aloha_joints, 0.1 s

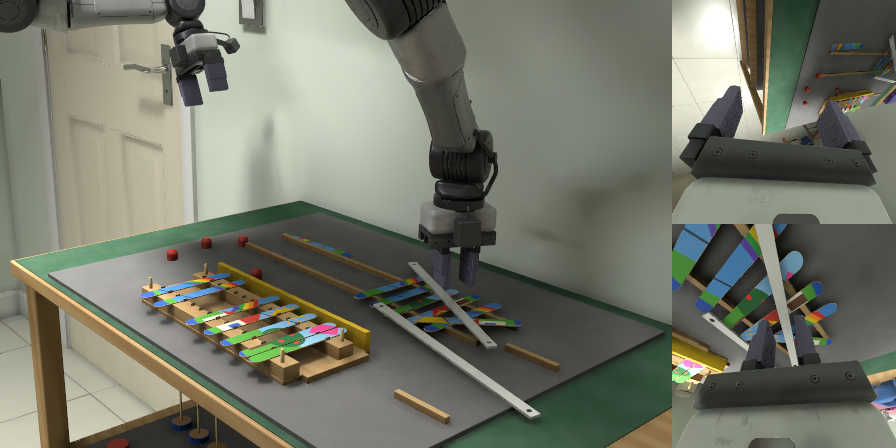R joints 31 45 -83 75 53 -48 -36, 377 -343 65, 0 -1 -100, 98 -21 0, 26. L joints -33 24 14 122 50 -85 15, 223 330 235, 10 -38 -92, 22 -89 40, 94. Torso joints 658. Base. Camera -268 -1322 492, 41 87 -29, 91 -42 1
[-0.584, 0.419, 0.238, 2.136, 0.870, -1.475, 0.268, 1.00, 0.544, 0.786, -1.445, 1.314, 0.919, -0.841, -0.622, 0.28, 0.658, 0.000, 0.000, 0.000]

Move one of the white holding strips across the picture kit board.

[-0.584, 0.419, 0.237, 2.136, 0.870, -1.475, 0.267, 1.00, 0.534, 0.718, -1.447, 1.235, 0.906, -0.825, -0.623, 0.23, 0.658, 0.000, 0.000, 0.000]
